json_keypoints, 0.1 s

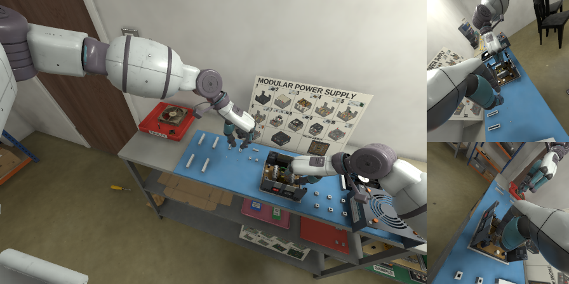R 549 -181 920, 17 5 -98, 17 98 8, 0, tips 22 45 153, 24 74 155, 9 56 78. L 594 41 1007, 0 -4 -100, 0 100 -4, 2, tips 22 -42 153, 24 -75 155, 9 -54 93. Base. Head 14 48. Camera 138 19 1519, 64 16 -75, 25 -97 0
{"right": {"points": [528.6, -187.2, 1037.9, 546.9, -190.8, 918.9, 550.3, -171.2, 920.5], "thumb": [22.0, 45.0, 152.9], "index": [23.9, 74.4, 154.5], "middle": [9.0, 55.8, 78.0]}, "left": {"points": [593.9, 45.6, 1126.6, 594.3, 52.3, 1006.2, 594.4, 30.4, 1007.0], "thumb": [21.6, -42.0, 153.4], "index": [24.0, -74.6, 154.9], "middle": [8.9, -53.9, 92.7]}, "base": [0.0, 0.0, 0.000], "head": [0.250, 0.843]}

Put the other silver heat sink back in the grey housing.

{"right": {"points": [528.9, -185.2, 1037.0, 547.2, -188.9, 918.1, 550.5, -169.2, 919.7], "thumb": [23.0, 57.0, 149.1], "index": [25.9, 61.4, 150.5], "middle": [9.0, 55.8, 79.0]}, "left": {"points": [593.9, 45.5, 1127.0, 594.3, 52.3, 1006.7, 594.4, 30.0, 1007.5], "thumb": [21.6, -41.7, 153.4], "index": [24.0, -74.7, 154.9], "middle": [8.9, -54.0, 92.7]}, "base": [-0.1, -0.1, 0.000]}
